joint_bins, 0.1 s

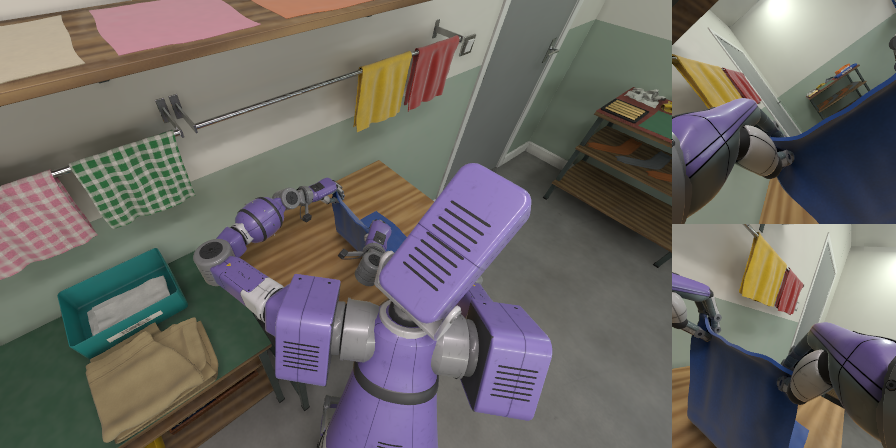R joints 81 7 -80 121 -20 -115 93, 478 76 226, 62 14 -77, 76 -33 56, 0, tips 15 48 120, 20 59 126, 5 57 125, -12 51 121. L joints 91 65 -71 95 120 -22 -43, 609 205 227, 41 -39 -83, -60 57 -56, 0, tips 20 -48 121, 21 -60 126, 5 -50 122, -13 -51 122. Torso joints 435. Base. Camera -222 103 1052, 65 8 -75, 15 -99 2

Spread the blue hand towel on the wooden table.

128 128 128 128 128 128 128 0 128 128 128 128 128 128 128 128 128 128 128 128 128 128 128 128 127 128 129 0 128 128 128 128 128 128 128 128 128 128 128 128 128 116 138 128
